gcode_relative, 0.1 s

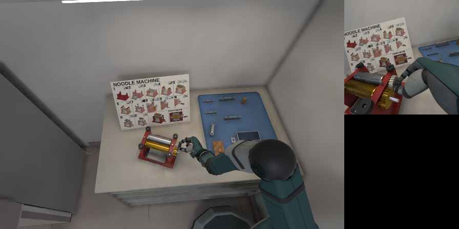R 601 11 107, 57 54 -63, 62 -78 -11, 6, tips 15 32 124, 16 62 125, 7 46 63. Base. Camera 321 265 1012, 43 -30 -85, -57 -82 0

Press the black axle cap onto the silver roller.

G91 G1 X-1.8 Y-1.7 Z0.5 A0.0 B0.0 C0.0 S12.0
